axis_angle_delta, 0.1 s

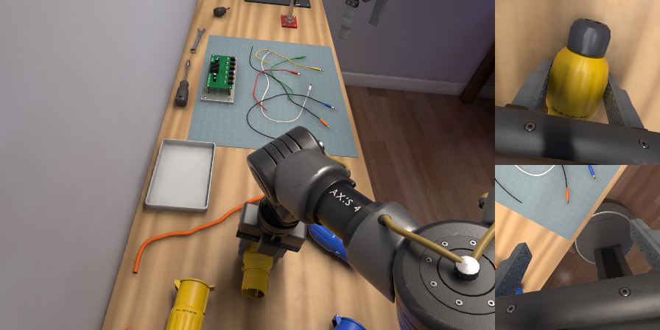R 517 104 275, 0 0 -100, 0 -100 0, 110. L 344 557 21, 12 4 -99, -79 -61 -12, 55. Camera 147 846 631, 45 -51 -73, -68 -73 9

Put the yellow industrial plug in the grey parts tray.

right position: 0.0 0.0 0.0
left position: 0.1 0.0 0.0; gripper: 1.5
